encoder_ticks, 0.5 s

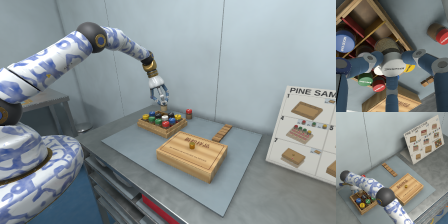R joints 1 55 17 59 -34 66 89, 693 11 984, 13 -27 -95, 37 -88 30, 31, tips 0 -22 146, 20 12 146, -21 12 146. Torso joints 590. Base. Camera 73 -574 1282, 69 61 -39, 65 -76 -5
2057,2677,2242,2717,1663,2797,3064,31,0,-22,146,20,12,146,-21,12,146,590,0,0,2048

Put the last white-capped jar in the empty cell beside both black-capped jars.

2055,2679,2235,2740,1660,2768,3086,16,0,-15,143,6,7,140,-6,6,140,590,0,0,2048
